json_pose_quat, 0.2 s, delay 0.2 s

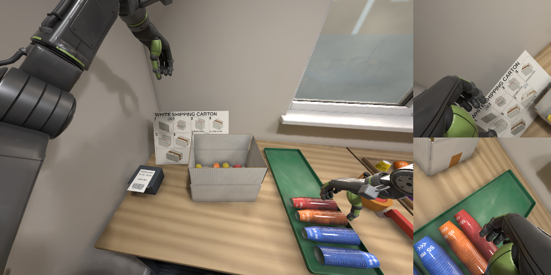R 300 -475 139, -25 -4 -97, 96 13 -25, 66, tips 15 6 124, 21 87 125, 4 87 125, -13 88 121, -28 89 109. L 619 91 504, -5 1 -100, -93 35 5, 46, tips 15 -16 124, 21 -77 125, 4 -77 125, -13 -78 122, -27 -80 109. Base. Head -5 38. Camera 108 -13 617, 79 -6 -61, -8 -100 0
{"right": {"position": [0.300, -0.475, 0.139], "rotation": [0.082, -0.653, -0.746, 0.098], "gripper": 0.066, "thumb": [0.015, 0.006, 0.124], "index": [0.021, 0.087, 0.125], "middle": [0.004, 0.087, 0.125], "ring": [-0.013, 0.088, 0.121], "little": [-0.028, 0.089, 0.109]}, "left": {"position": [0.619, 0.091, 0.504], "rotation": [0.015, 0.568, -0.823, -0.018], "gripper": 0.046, "thumb": [0.015, -0.016, 0.124], "index": [0.021, -0.077, 0.125], "middle": [0.004, -0.077, 0.125], "ring": [-0.013, -0.078, 0.122], "little": [-0.027, -0.080, 0.109]}, "base": [0.000, 0.000, 0.000], "head": [-0.082, 0.659]}

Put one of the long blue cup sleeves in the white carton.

{"right": {"position": [0.300, -0.473, 0.140], "rotation": [0.082, -0.653, -0.747, 0.099], "middle": [0.004, 0.088, 0.125]}, "left": {"position": [0.619, 0.093, 0.504], "index": [0.021, -0.078, 0.126], "middle": [0.004, -0.077, 0.126]}, "base": [0.013, 0.036, -0.199], "head": [-0.083, 0.659]}
